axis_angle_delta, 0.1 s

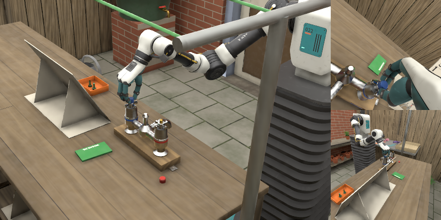R 570 -420 174, 0 0 -100, 100 -9 0, 15, tips 14 32 124, 24 62 125, 6 61 125, -10 42 56, -22 42 51. Base. Camera 1464 645 949, -61 -60 -51, -71 70 2

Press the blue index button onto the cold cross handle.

position: -0.1 0.0 0.1; rotation: 0.21 0.95 0.22 0.1; gripper: 2.1; thumb: 0.0 -0.4 0.0; index: 0.0 0.5 0.0; middle: 0.0 0.4 0.0; ring: 0.0 0.0 0.0; little: 0.0 0.0 0.0
base: 0.0 0.0 0.0
